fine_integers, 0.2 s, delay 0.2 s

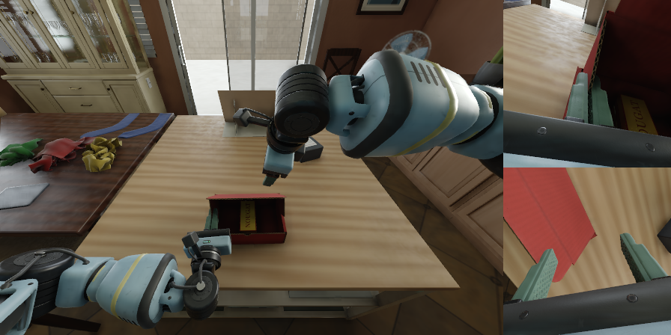R 514 -46 284, 40 10 -91, 90 -19 38, 75. L 491 118 112, 99 7 -10, 7 -100 4, 2. Base. Head 0 42. Camera 204 0 560, 74 0 -67, 0 -100 0
51426,-4576,28384,22182,18635,5658,7531,49147,11767,11155,-23170,-1329,-20910,201,0,0,0,10,7332

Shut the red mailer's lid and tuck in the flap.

50898,96,27170,20444,20728,3298,7531,49153,11765,11075,-23237,-1358,-20845,0,0,-1,0,-8,7337
